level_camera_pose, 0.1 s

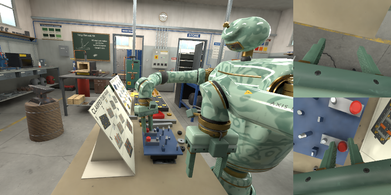R 21 328 594, 11 98 -17, -83 0 -56, 26. L 167 277 290, 0 100 -1, 100 0 7, 69. Base. Camera 1264, 1 27 96, 100 -5 0
R505582398511598483417500444026 L542569323500600499600500507069 B500500500

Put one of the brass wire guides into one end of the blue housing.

R505582398511598483417500444034
